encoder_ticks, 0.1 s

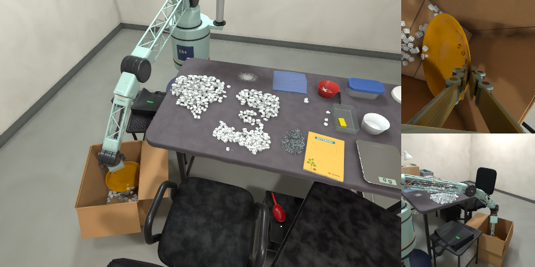R joints 8 99 33 -22 68 51, 918 -242 305, -34 -31 -89, -64 -62 46, 5. Torso joints 8. Base. Camera 1520 497 1561, -61 -18 -77, -26 97 -2
2137,3175,2429,1792,2816,2624,5,8,0,0,2048

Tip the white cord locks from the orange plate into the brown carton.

2132,3173,2434,1778,2817,2635,0,8,0,0,2048
